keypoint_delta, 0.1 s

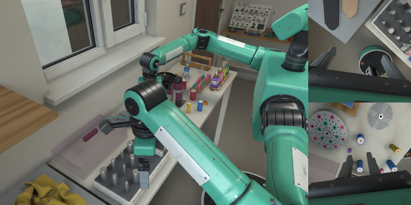R -20 619 933, 1 100 1, 100 -1 4, 33. L -22 469 393, -2 100 -1, 3 1 100, 110. Base. Camera 783, 0 56 83, 100 0 0

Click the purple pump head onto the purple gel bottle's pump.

R472525473496499504496501496 L500500500 B500500500
